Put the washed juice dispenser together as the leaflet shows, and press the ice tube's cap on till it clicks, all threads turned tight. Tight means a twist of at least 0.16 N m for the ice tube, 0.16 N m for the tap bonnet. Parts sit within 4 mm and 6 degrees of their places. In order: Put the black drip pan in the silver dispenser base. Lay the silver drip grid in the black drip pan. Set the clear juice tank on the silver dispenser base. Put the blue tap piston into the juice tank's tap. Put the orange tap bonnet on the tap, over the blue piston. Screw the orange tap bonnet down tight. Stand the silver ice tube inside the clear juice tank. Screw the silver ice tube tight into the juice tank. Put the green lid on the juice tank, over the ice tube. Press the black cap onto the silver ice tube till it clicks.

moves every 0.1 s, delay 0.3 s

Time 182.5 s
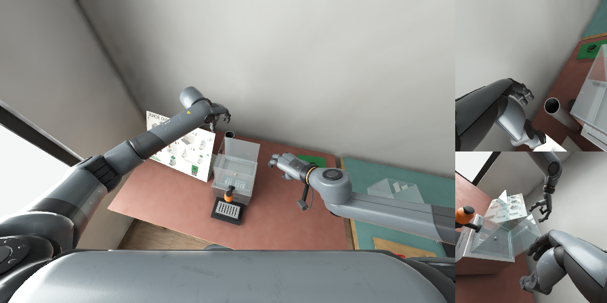C555 R549637328500594534433475570044t516516624i526577625m506577625r487540566e627556246 L491635383500600501437501423068t517496624i527411625m506411624r487460566e415591293 E500555

R523490546500487498500e494498529 L498506500
R518492537500489499500
R514496525500493499500 L500500500
R508498514500496499500
hold
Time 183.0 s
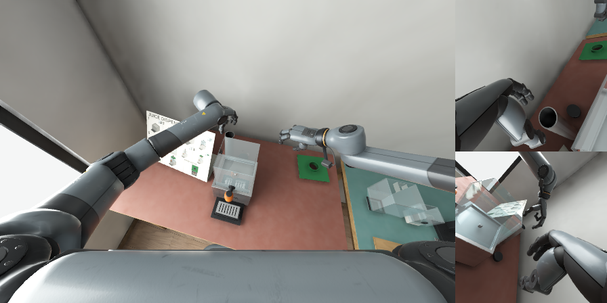C555 R563631355494594532416477550044t516516624i526577625m506577625r487540566e625551259 L497641385501600498440499420068t517496624i527411625m506411624r487460566e426592297 E500555

hold
R499499499
hold
hold
L504511496t500495500i500505500m500505500
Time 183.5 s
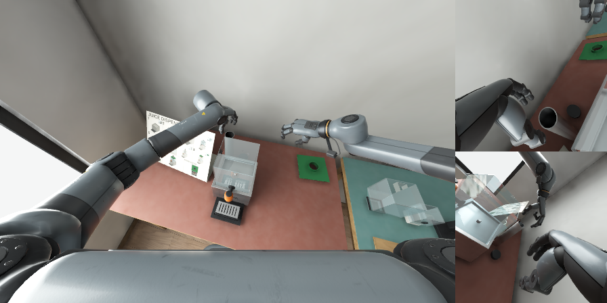C555 R565631360493595532414478545044t516516624i526577625m506577625r487540566e623553264 L497641386501600499440499420068t517496624i527411625m506411624r487460566e426592297 E500555

L508522492t500496500i500502500m500502500
L506526492t500498500i500502500
L503524495t500499500i500501500m500501500
L502522498t500495500i500503500m500503500r500500499
L500519500t500499500i500501500m500501500r500500501
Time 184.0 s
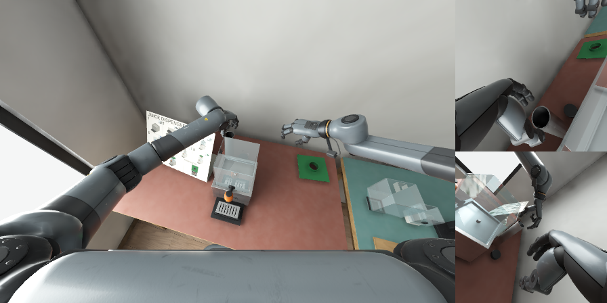C555 R565631360493595532414478546044t516516624i526577625m506577625r487540566e623553264 L499647383501600498440499420062t517492624i527414625m506414624r487460566e427594296 E500555

L500511500t500495500i500503500m500503500r500500499
Lt500501500i500501500m500501500r500500501
Lm500500501
Li500499500m500499500
hold
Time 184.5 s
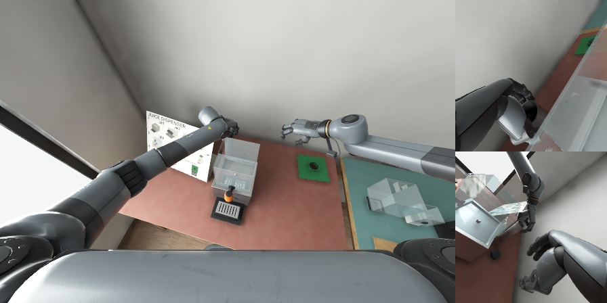C555 R565631360493595532414478546044t516516624i526577625m506577625r487540566e623553264 L500656383501600498440499420057t517489624i527416625m506416625r487460566e430597294 E500555

hold
hold
L499500501
hold
L500499500
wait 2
Lt500495500i500505500m500505500
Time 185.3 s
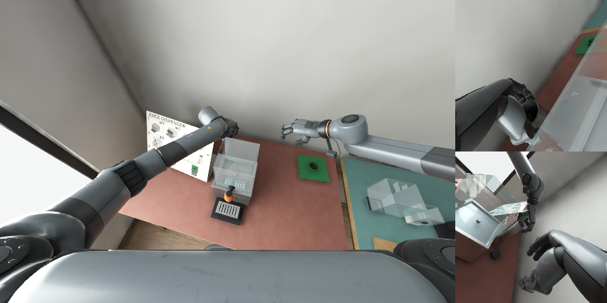C555 R565631360493595532414478546044t516516624i526577625m506577625r487540566e623553264 L499656383501600498440499420058t517490624i527416625m506416625r487460567e430597294 E500555

hold
Lt500495500i500505500m500505500
Lt500496500i500505500m500505500
Lt500496500i500505500m500505500
Lt500496500i500501500m500505500
Lt500499500m500501500
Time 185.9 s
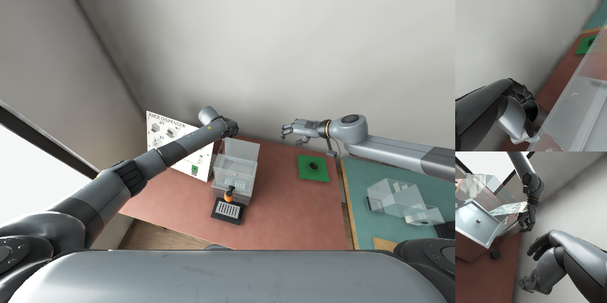C555 R565631360493595532414478546044t516516624i526577625m506577625r487540566e623553264 L500656383501600498440499420049t517486624i526421625m506421625r487460567e430597294 E500555

Lt501489498i500505499m500504498r500500498
Lt501478496i499512498m500510497r500500497
Lt502472493i499515497m500514496r500500497
Lr500500497
Lt503471493i499516497m500515496r500500497
Lt503472493r500500497
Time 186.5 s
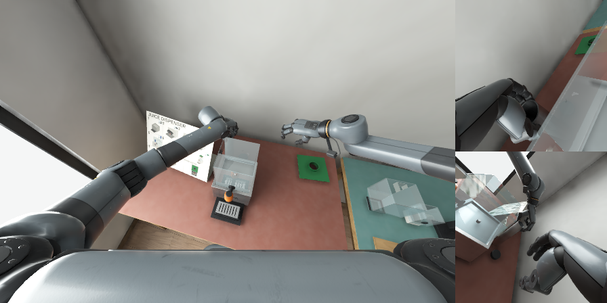C555 R565631360493595532414478546044t516516624i526577625m506577625r487540566e623553264 L500656383501600498440499420042t517482623i526424624m506425624r487460565e430597294 E500555

Lr500500497
hold
L500492500r500499497
L500479500
L501464499e490489506
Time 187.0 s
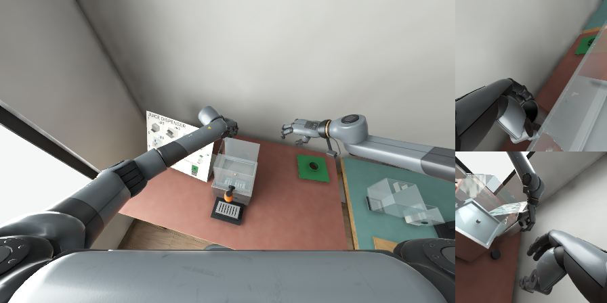C555 R565631360493595532414478546044t516516624i526577625m506577625r487540566e623553264 L500656383501600498440499420041t517482623i526424624m506426624r487460560e430597294 E500555

L504452498t503471492r500499499
L506446498
L509442497
L511440496
L512439496
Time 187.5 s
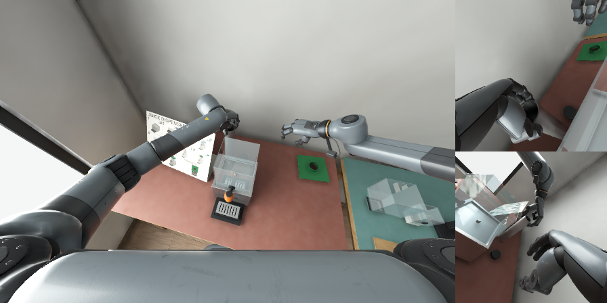C555 R565631360493595532414478546044t516516624i526577625m506577625r487540566e623553264 L501640382501600499440499420041t517482623i526424624m506426625r487458557e426594296 E500555

L511440497
L510439496
L510440493
L509441489e505474513
L508445481
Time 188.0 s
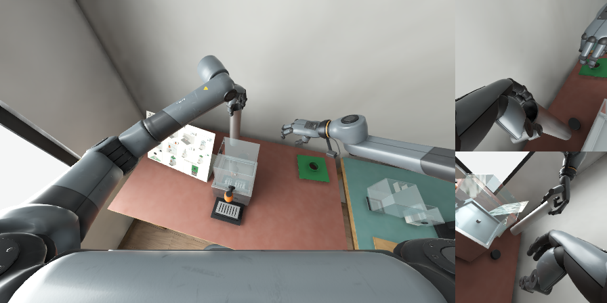C555 R565631360493595532414478546044t516516624i526577625m506577625r487540566e623553264 L506607381501600499440499420041t517482623i526424625m506425625r487458557e427584303 E500555

L505450470499499500500
L501460459
L497473449
L494488444
L492500443
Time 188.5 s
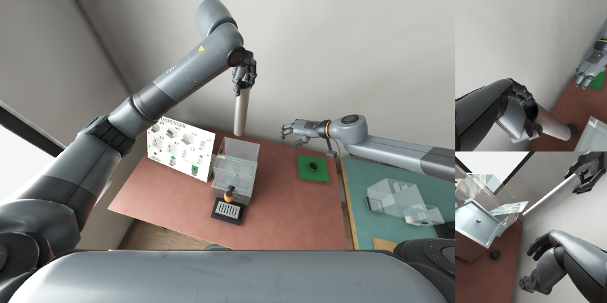C555 R565631360493595532414478546044t516516624i526577625m506577625r487540566e623553264 L510578370501600498440499420041t517482623i526424625m506425625r487458557e428572309 E500555

L493517451
L496538467
L498552482
L499557494
L500558499
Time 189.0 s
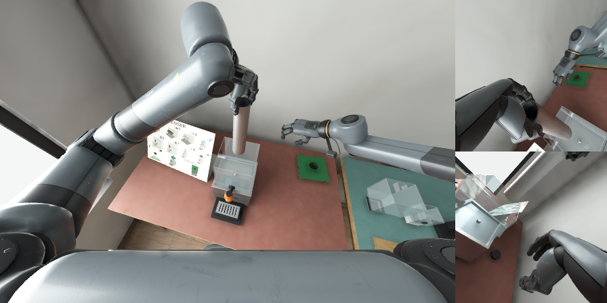C555 R565631360493595532414478546044t516516624i526577625m506577625r487540566e623553264 L508578343501600499440500420041t517482623i526424625m506425625r487458557e421578304 E500555

L500556499
L500548499
L500536499
L500521499
L500508499
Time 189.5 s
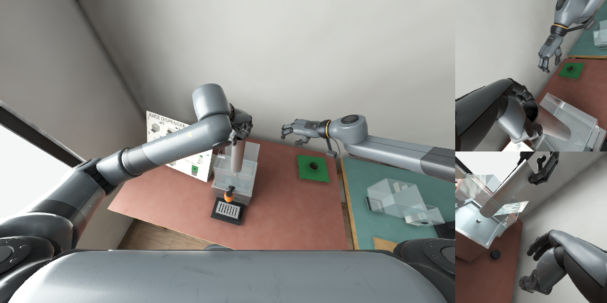C555 R565631360493595532414478546044t516516624i526577625m506577625r487540566e623553264 L508609340500600498440498420041t517482623i526424625m506425625r487458557e414592292 E500555

hold
hold
hold
hold
hold
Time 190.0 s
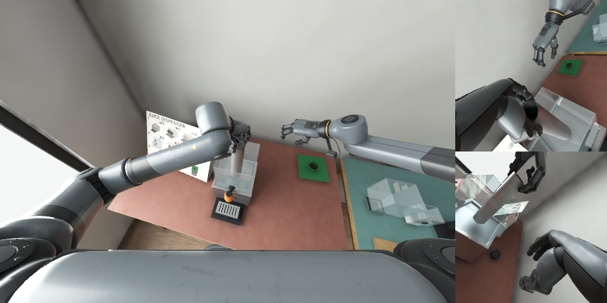C555 R565631360493595532414478546044t516516624i526577625m506577625r487540566e623553264 L508618340501600498440499420041t517482623i526424625m506425625r487458557e413596288 E500555

hold
L501498499
hold
hold
hold
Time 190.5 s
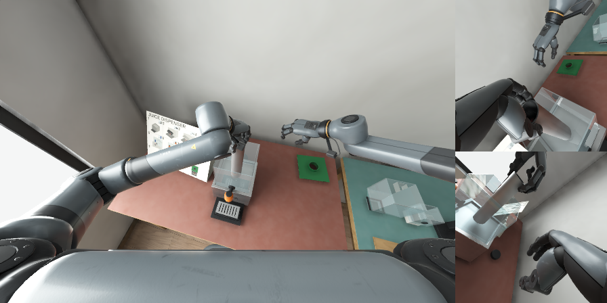C555 R565631360493595532414478546044t516516624i526577625m506577625r487540566e623553264 L508617340501600498440499420041t517482623i526424625m506425625r487458557e413596288 E500555

hold
L500499500501500500500
L500500500
L500501500
L500502500
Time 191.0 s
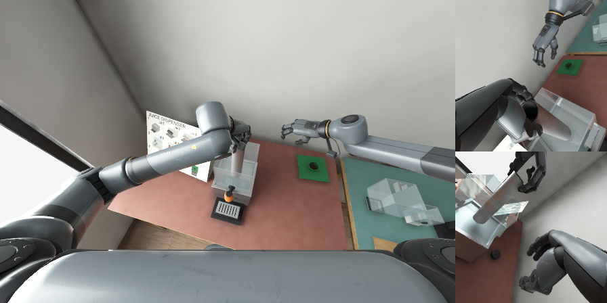C555 R565631360493595532414478546044t516516624i526577625m506577625r487540566e623553264 L508617340501600498440499420041t517482623i526424625m506425625r487458557e413596288 E500555

L500502499
L499502499
L499502500
L500502500t504471493r500499499
L500502499
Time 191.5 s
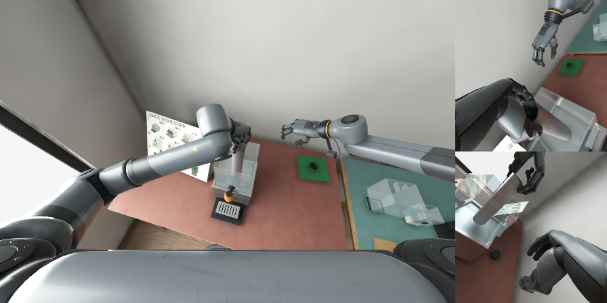C555 R565631360493595532414478546044t516516624i526577625m506577625r487540566e623553264 L508619340501600499440499420041t517482623i526424625m506425625r487458557e413597288 E500555

L500502499e497498500
hold
L500499499
hold
hold
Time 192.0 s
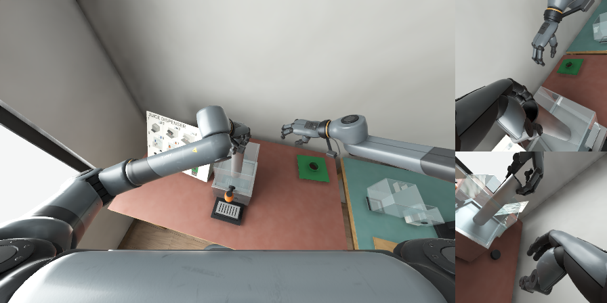C555 R565631360493595532414478546044t516516624i526577625m506577625r487540566e623553264 L508620340501600499440500420041t517482624i526424625m506425625r486457556e413596287 E500555

hold
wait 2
L500499499500513500500t504473493i499514497m500514495
L500499499500527500500t504477495i499512498m500512496
L500500499500540500500t503479496m500511497e488483507
L499500499500550500500t502481496i499511498m500510497
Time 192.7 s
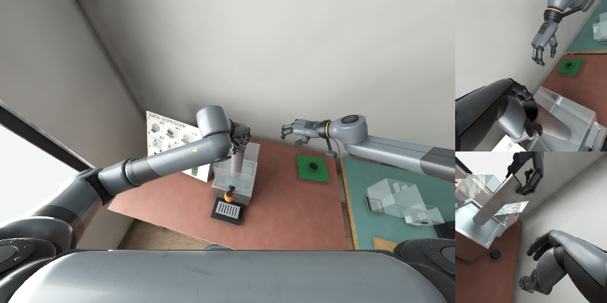C555 R565631360493595532414478546044t516516624i526577625m506577625r487540566e623553264 L508620340501600499440499420041t517482624i526424625m506425625r486457556e412596287 E500555

L499500499500554500500t501482497i499510499m500509498
L499500500499554500500t501483497e514481522
L499500501499555500500t501484497i499509499m500508498
L499500501499555500500
L499500501500554500500t500485497
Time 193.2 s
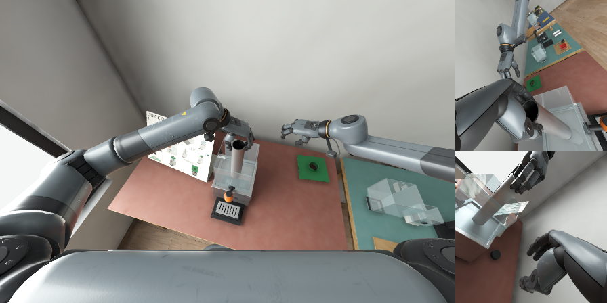C555 R565631360493595532414478546044t516516624i526577625m506577625r487540566e623553264 L508620340500600499401499485041t518483624i526424625m506426625r486457556e409585294 E500555

L499500501500555500500
L499500501500555501500
L500500501500553501500e545472518
L500500501500545501500e535464515
L499500501500533501500e525466511
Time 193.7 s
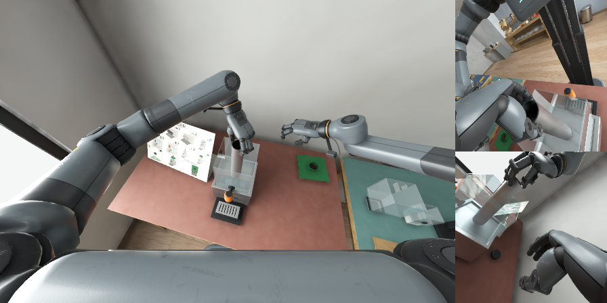C555 R565631360493595532414478546044t516516624i526577625m506577625r487540566e623553264 L508620340501600499445502584042t518483623i526424625m506425625r486457556e427577307 E500555

L498499501501518501500
hold
L499500501
L499500501500500501500t499486498
hold
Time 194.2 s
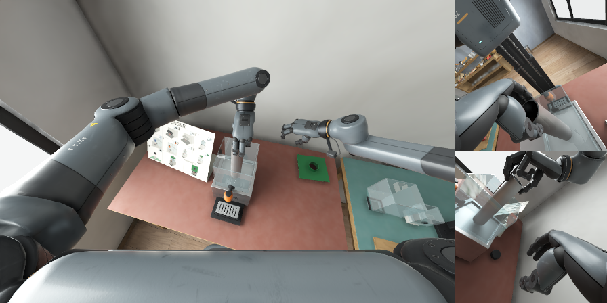C555 R565631360493595532414478546044t516516624i526577625m506577625r487540566e623553264 L508619340500600499503501600042t518483623i526424625m506425625r486457556e443563313 E500555

hold
Lt500489498i500507499m500506498e500495501
L499501501500497500500t500496500i500502500m500502500e498490502
L499501501500486500500t500501500i500499500m500499500e488490501
L499500500501474500500i500499500m500499500
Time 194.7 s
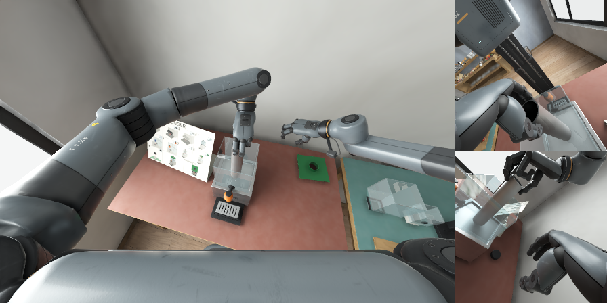C555 R565631360493595532414478546044t516516624i526577625m506577625r487540566e623553264 L508619340499600498504502600042t517483623i526424625m506425625r486457556e444563314 E500555

L499501500501462500500t501502500i500498500m500499500
L499501500500452500500t501502500i500498500m500498500
L499500499500448500500t501505500i500495500m500494500r500501502
L499500498500447500500t500504500i500497500r500501505
L500500498500446499500t500502500r500501505
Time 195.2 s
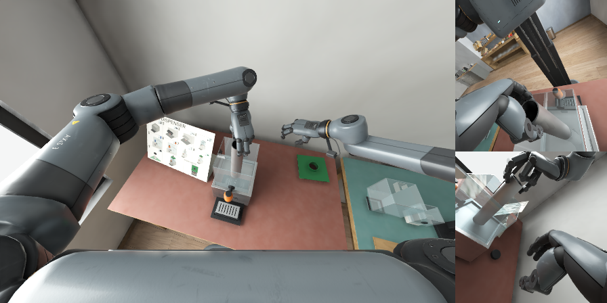C555 R565631360493595532414478546044t516516624i526577625m506577625r487540566e623553264 L508620340499600499459500591047t517485624i526421625m506422625r486457556e434561313 E500555

L500500499500448499500m500500499r500501505
L500500499500452499500r500501505
L501500498500457499500r500501504e475491487
L501500498500459499500r500501503e483490491
L501500499500458499500
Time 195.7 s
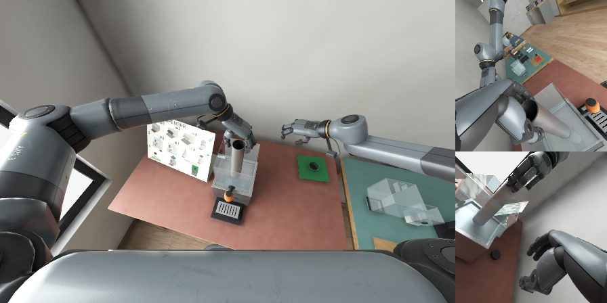C555 R565631360493595532414478546044t516516624i526577625m506577625r487540566e623553264 L508620340498600498401499516054t517489624i527418625m506418624r487459563e410562305 E500555

L501499499501458499500
L501500499501454500500
L501500499500450500500
L501500500501448500500
L501500501501447500500
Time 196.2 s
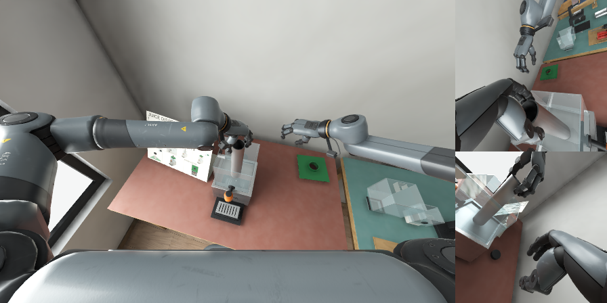C555 R565631360493595532414478546044t516516624i526577625m506577625r487540566e623553264 L508620340500600498420499440054t517489624i527418625m506418624r487460566e402562300 E500555

L501500501501447500500e541522512
L501500500500448501500
L500499500500456501500
L500500499500467501500e533508505
L500500499500481502500
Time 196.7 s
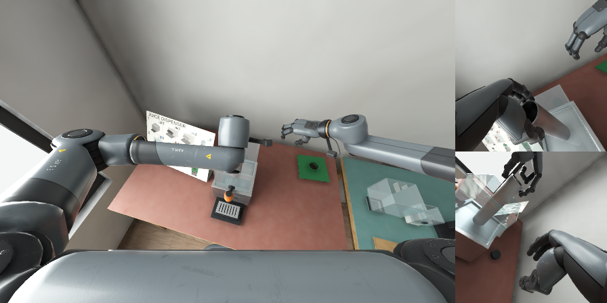C555 R565631360493595532414478546044t516516624i526577625m506577625r487540566e623553264 L508620340502600499506499400054t517489624i527418625m506418624r487460566e416576303 E500555

hold
hold
hold
hold
hold
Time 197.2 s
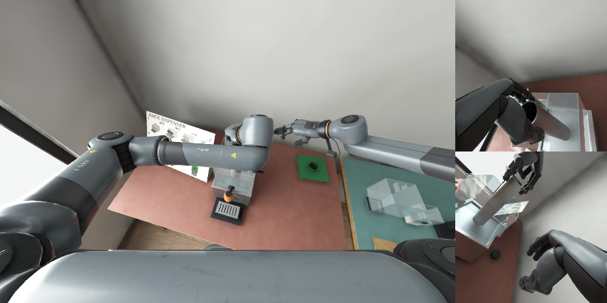C555 R565631360493595532414478546044t516516624i526577625m506577625r487540566e623553264 L508620340501600500546499411054t517489624i527418625m506418624r487460566e430581305 E500555

hold
L500501500
hold
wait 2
L500500500500501499500t500495500i500505499m500504500
hold
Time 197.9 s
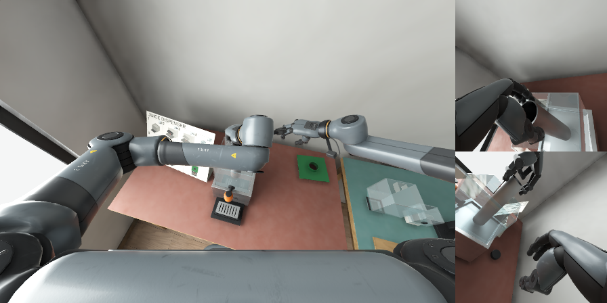C555 R565631360493595532414478546044t516516624i526577625m506577625r487540566e623553264 L508620340500600499546499411054t517489624i527418625m506418624r487460566e430581305 E500555

L500500500500502500500t500495500i500505500m500505501
Lt500496500i500504500m500504500
L499499500500502500500t500501500i500504500m500505500
Li500501500m500500499
L500500499500502500500t500495499i500502500m500502499
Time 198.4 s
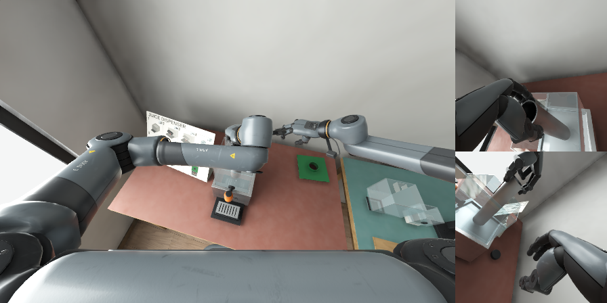C555 R565631360493595532414478546044t516516624i526577625m506577625r487540566e623553264 L508621340501600499544499410045t517485624i526423625m506422625r487460566e429581305 E500555

L500500499500504500500t500487499i500504500m500504499r500500497
L500500499500513500500t500484498i500506499m500507499e487491501
L500500499500525500500r500500497
L499500500500538500500t500485497i499508498m500509498r500500497
L499500500500547500500i499508499r500500497e458480492
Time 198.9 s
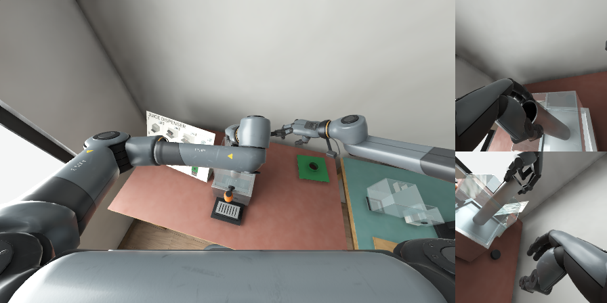C555 R565631360493595532414478546044t516516624i526577625m506577625r487540566e623553264 L508621340501600499540499408043t518484623i526425625m506424624r487460566e428581305 E500555

L499500500500551499500r500500497
L499499500499552499500r500500497
L499500500499552499500e474472492
L499500500500551499500
L499500500500547499500t501485498r500499498e495463504
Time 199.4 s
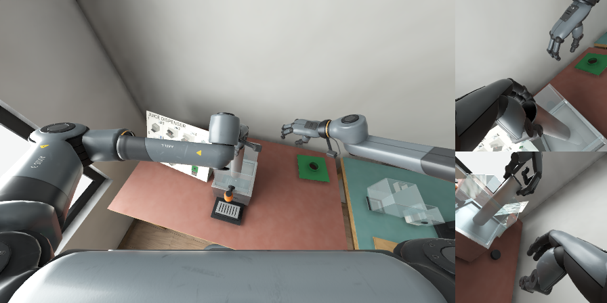C555 R565631360493595532414478546044t516516624i526577625m506577625r487540566e623553264 L508620340500600499459499409042t517483623i526425625m506424624r487460560e410571302 E500555

L499500501499542500500
L499500502499539500500
L499500502500539500500r500498499
L499500501500539500500
L499500501499543500500e525509513
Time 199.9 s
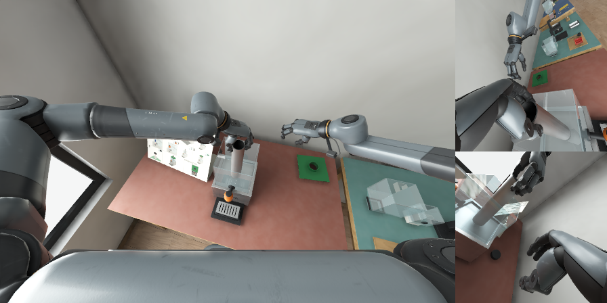C555 R565631360493595532414478546044t516516624i526577625m506577625r487540566e623553264 L508620340499600498403499474042t518483624i526425625m506424624r487459557e403554302 E500555

L500500501498549500500
L500499501499552501500
L500499501499553501500e547506515
L500499501499553500500
L501499501499552500500
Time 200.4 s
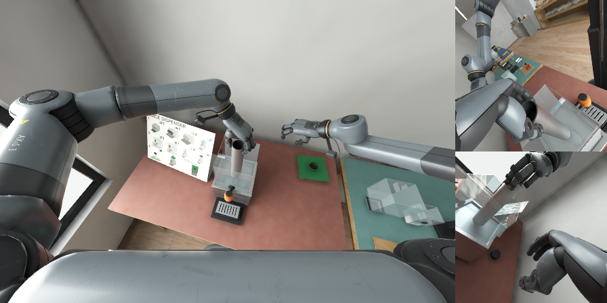C555 R565631360493595532414478546044t516516624i526577625m506577625r487540566e624553264 L508620340500600499416500554041t518483624i526425625m506424624r486457556e415555308 E500555

L501499501499546501500e545498505
L500499500500536501500
L500499500500522501500
hold
L500499500500502501500t499485497
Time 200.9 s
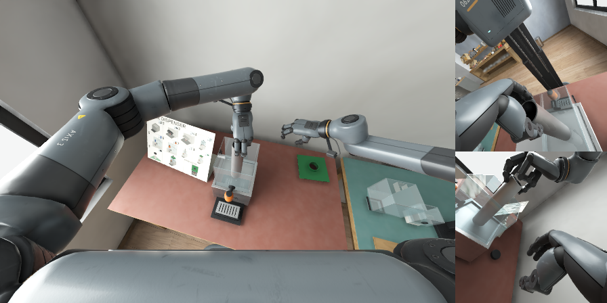C555 R565631360493595532414478546044t516516624i526577625m506577625r487540566e623553264 L508620340500600499491501600041t518483624i526425625m506424625r486457556e439558314 E500555

hold
hold
hold
L500499499500499500500t500491499i500505499m500505499
L500499499500497500500t500498500i500501500m500501500
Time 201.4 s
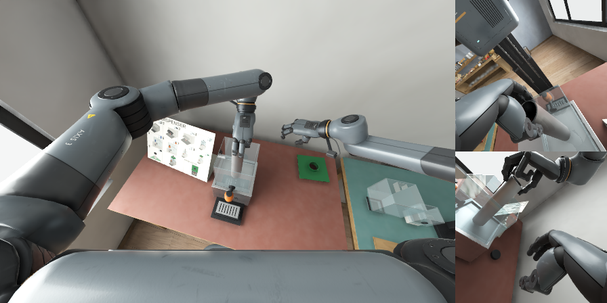C555 R565631360493595532414478546044t516516624i526577625m506577625r487540566e623553264 L508621340499600499505501600041t517483623i526425625m506424625r486457556e444557314 E500555

L501499500500487500500t500501500i500499500m500499500
L501499500500475500500t500501500i500498500m500499500e480499499
L501500499500461500500t500502500i500498500m500498500
L500501500501452500500t500502500i500498500m500498500e456501494
L499500500501448499500t500504500i500495500m500496500r500501503
L498500499500448499500r500501505e451494487
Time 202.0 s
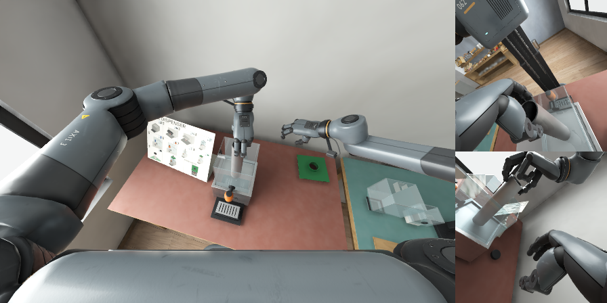C555 R565631360493595532414478546044t516516624i526577625m506577625r487540566e623553264 L508620340499600499484501599045t517485624i526423625m506422625r486457556e440557314 E500555

L499501499500447499500t500502500r500501505
L500501499501448499500r500501505e462484485
L501501499500453499500r500501505
L501500499500459499500r500501504
L500500499500462500500r500501503e484497490
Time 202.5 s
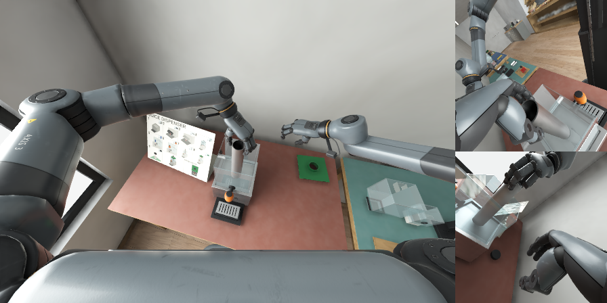C555 R565631360493595532414478546044t516516624i526577625m506577625r487540566e624553264 L508621340498600499410499544054t517489624i527418625m506418625r487458561e415555308 E500555

L500500499501463500500
L500501499501463500500
L501500499500460499500
L501500500500454499500
L501500501501449500500
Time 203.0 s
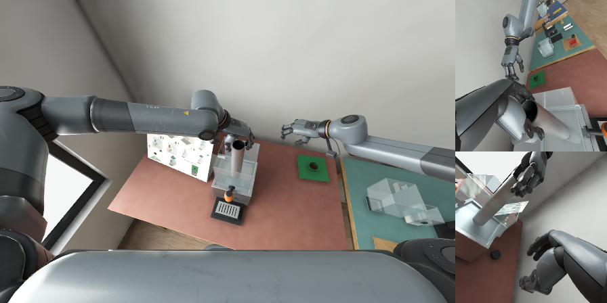C555 R565631360493595532414478546044t516516624i526577625m506577625r487540566e623553264 L508621340499600498406498466054t517489624i527418625m506418625r487460566e404551303 E500555

L501500500501447500500e527525510
L501501500501447500500
L500501501501447501500e544520514
L500500500500451501500
L500500500500461501500
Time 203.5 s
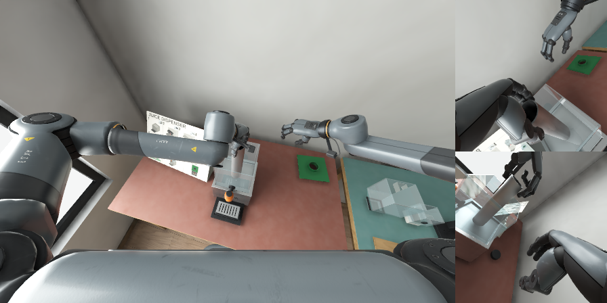C555 R565631360493595532414478546044t516516624i526577625m506577625r487540566e624553264 L508621340501600498467499406054t517489624i527418625m506418625r487460567e409565303 E500555

L500501499500474502500e526504506
L499500499500487502500
hold
hold
hold
